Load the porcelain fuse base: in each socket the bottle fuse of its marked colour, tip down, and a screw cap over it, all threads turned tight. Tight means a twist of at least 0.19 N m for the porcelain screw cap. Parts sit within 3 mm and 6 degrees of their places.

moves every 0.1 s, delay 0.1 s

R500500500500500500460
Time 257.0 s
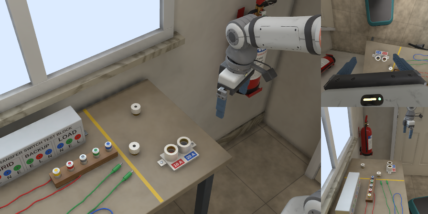C545 R551687439500600501438500422110e596593367

R495502499500498500460
R487506499499495500460
R474512498499491499460
R460517497500488500460
R451521496500486500460
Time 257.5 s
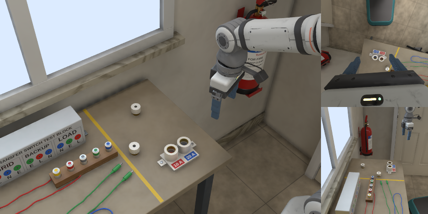C545 R543691439501600500445500416082e594594370

R448522496500486500460
R447524496500486500500
R447524496500486501500
R447523496500486501500
R447523496500486501500
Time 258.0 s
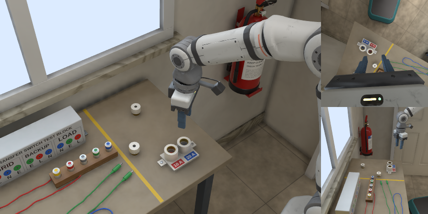C545 R516702437501600500468500405038e578598382

R447523496500486501500
R447523496500486501500
R447523496500486501500
R447523496500486501500
R447523496500486500500
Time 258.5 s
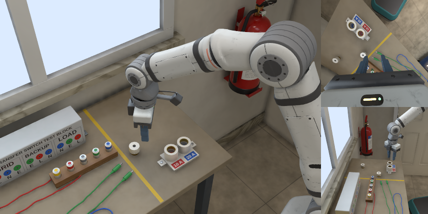C545 R489714435500600500493500400038e557608390

R447523496500487500500
R447523496500487501500
R448523496500486501500
R448523497500486501500
R447523497500486501500
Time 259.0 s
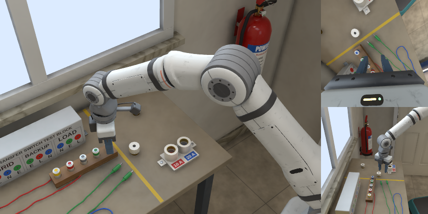C545 R461726432501600500518500402038e536624394

R447523497500486501500
R449523496500486501500
R456519497500487501500
R467514497500488501500
R479509499500491501500
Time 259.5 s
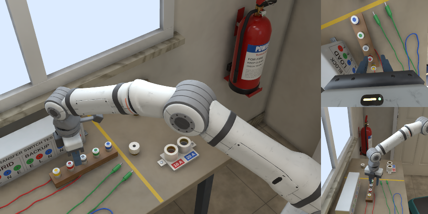C545 R436737431501600500541500409038e518648396

R488505499500493500500
R493502500500496500500
R496501500
hold
hold
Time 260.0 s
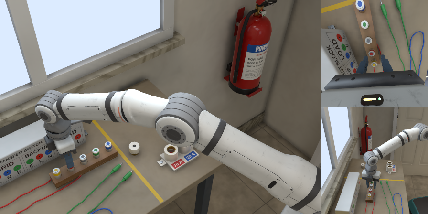C545 R431739430500600500549500413038e513658396

R500500500
R499504504
R498509508
R498516508
R499520504
R500518501
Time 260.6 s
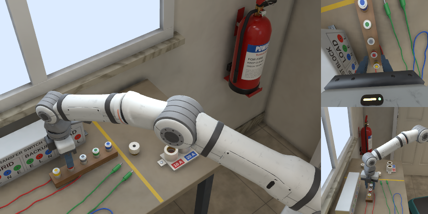C545 R430743433500600500549500413038e512662398

R500513501
hold
R500502500
hold
R500499499500500500462
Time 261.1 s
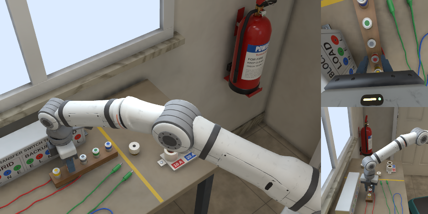C545 R430749433500600500549500413038e512665398

R500499500
hold
hold
hold
hold
hold
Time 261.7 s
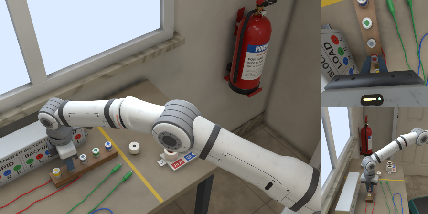C545 R430749433500600500549500413020e512665398

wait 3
R500490500500496500500
R501479500500493500500
R506463501500490501500
R515456503500488500500
R532460506500486500500
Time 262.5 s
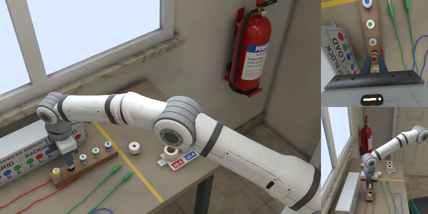C545 R430741433500600500556500417020e513660398

R547474509500486500500
R556487510499486500500
R558495510499486499500
R558499510500486499500
R559499511500486500500
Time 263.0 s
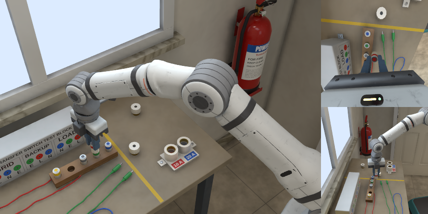C545 R453729438500600500575500434020e529634398

R559499511500486500500
R559499511500487499500
R558500511500487499500
R558500511500486500500
R557502511500486500500
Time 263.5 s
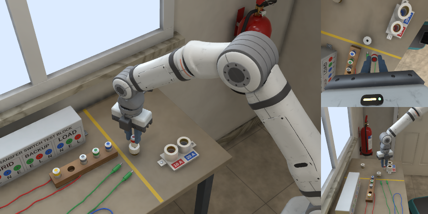C545 R484729443500600500589500454020e546618399

R554505510500486499500
R543510508500487499500
R529513505500489499500
R515512502500492500500
R507508501500495500500
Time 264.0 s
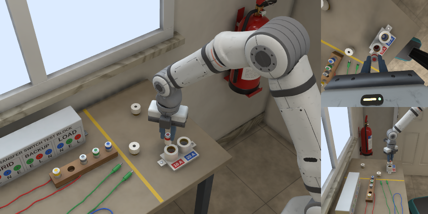C545 R508733448500600500597500477020e557612401

R502504501500497500500
R500503500
hold
hold
hold
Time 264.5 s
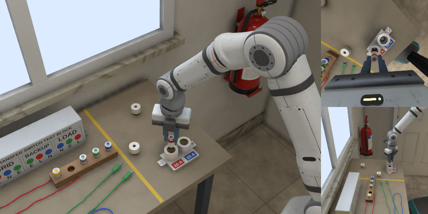C545 R510736448500600500598500482020e557613402

R501507500
R501516501
R501521501
R500520500
R500516499
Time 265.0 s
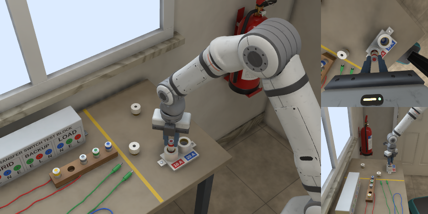C545 R510743449500600500598500482020e555615405

R500513500
R500511500
R500510500500500500510
R501506499
R501502499
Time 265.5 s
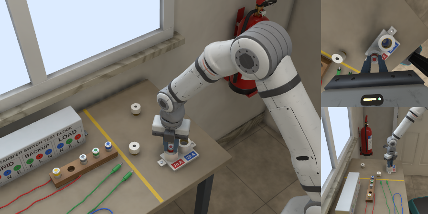C545 R510749449500600500598500482020e552619407

hold
R499501500
hold
hold
hold
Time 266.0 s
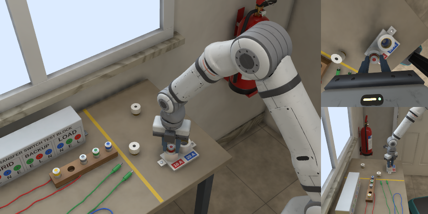C545 R510749448500600500598500482030e552619407

hold
hold
R499493500500497500500
R497485501500493500500
R485478503500489500500
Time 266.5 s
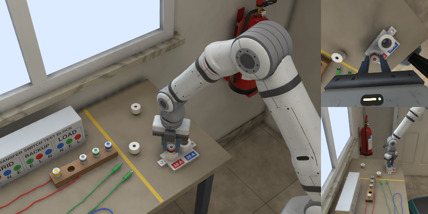C545 R510747449500600500599500484030e552618407

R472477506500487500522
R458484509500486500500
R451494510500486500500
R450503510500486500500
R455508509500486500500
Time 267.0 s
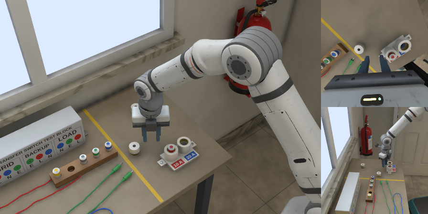C545 R492740452500600500600500508030e547621406

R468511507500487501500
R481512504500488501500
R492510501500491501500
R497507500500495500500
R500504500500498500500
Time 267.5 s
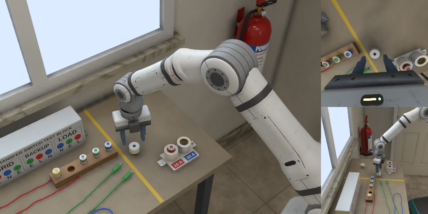C545 R479745455500600500596500528052e538631409

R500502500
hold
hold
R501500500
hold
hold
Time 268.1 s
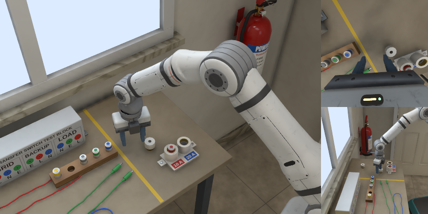C545 R479746455500600500596500529052e538632409

hold
R506500503
R513500505
R522499508500499500500
R526499510
R524499509
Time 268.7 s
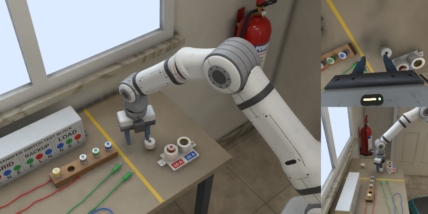C545 R484746457500600500596500530052e540630410

R517499506
R510499503
R505500502
R503500502
hold
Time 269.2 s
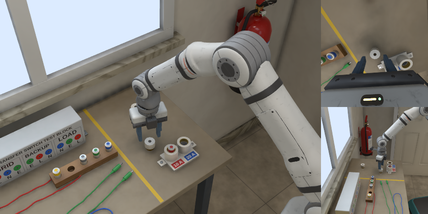C545 R492746460500600500595500530052e544628412

R501500500
hold
hold
R500506500
R501513500
R501519500
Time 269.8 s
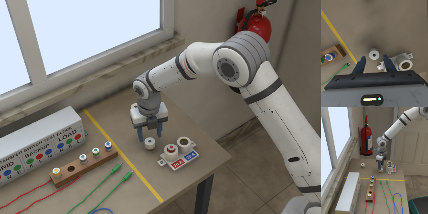C545 R493747460500600500595500530052e544628412

R501521500
R500518500
R500513500
R500506500
hold
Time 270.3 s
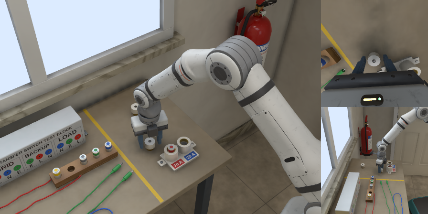C545 R493756460500600500595500530052e541633415

hold
R500499500500499500460
R500499500500499500460
R500500500500500500460
R500500500500500500460
R500500500500500500465
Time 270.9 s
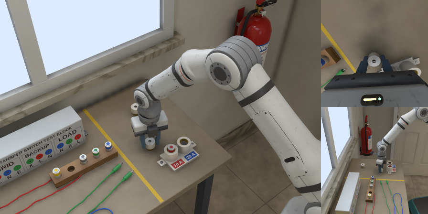C545 R493756460500600500595500531035e541633415

hold
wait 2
R500493500500498500500
R500483500500496500500
R502469498500494501500
R506459496500493500500
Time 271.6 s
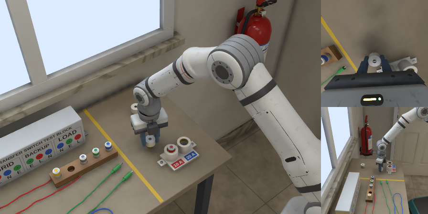C545 R493752460500600500594500534034e542631414

R515458491500492500500
R525464485499492500500
R532480480499492500500
R534495478500493500500
R526505483500493499500
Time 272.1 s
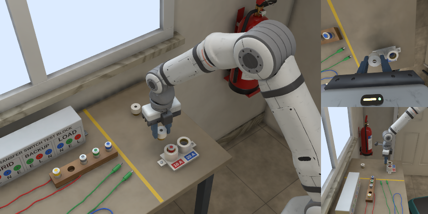C545 R504736453500600500588500547034e553617406

R516508490500494499500
R507508495500495500500
R503506498500497500500
R501503499
R500502500500499500500
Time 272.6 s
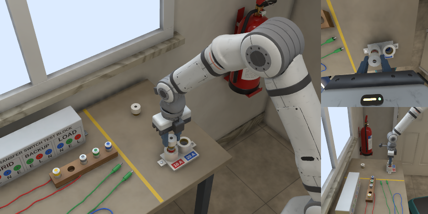C545 R510739449500600500584500554034e556614404

hold
hold
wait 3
R502501498506500505500
R504503497513500509500
R505502495518500511500
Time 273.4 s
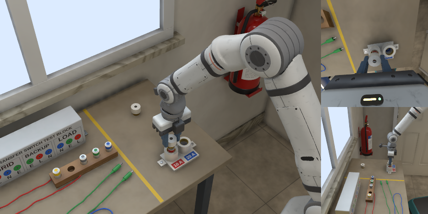C545 R510740449498600503584500555034e557614403

R503502496517500510500
R500503497510500507500
R499503499
R499502501
R499501503499500499500
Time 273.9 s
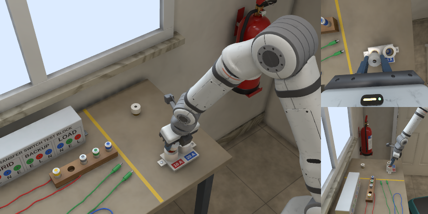C545 R511742447484596524584500555034e560609398

R499501504494500495500
R499501504487500491500
R498502503483500489500
R498504501483500490500
R499505500489500494500
